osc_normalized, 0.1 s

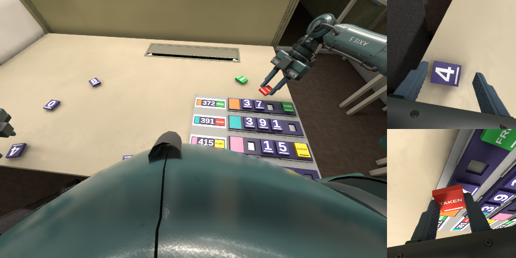R 474 -360 77, -14 45 -88, -95 -31 -1, 37. L 378 563 52, 1 46 -89, 100 -1 1, 68. Base. Head -8 58. Camera 98 -10 448, 53 -8 -85, -14 -99 0

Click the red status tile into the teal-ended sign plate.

[-0.063, -0.025, 0.001, -0.005, -0.002, 0.113, 1.00, 0.000, 0.000, 0.000, 0.000, 0.000, 0.000, -0.23, 0.000, 0.000, 0.000, 0.000, 0.000]
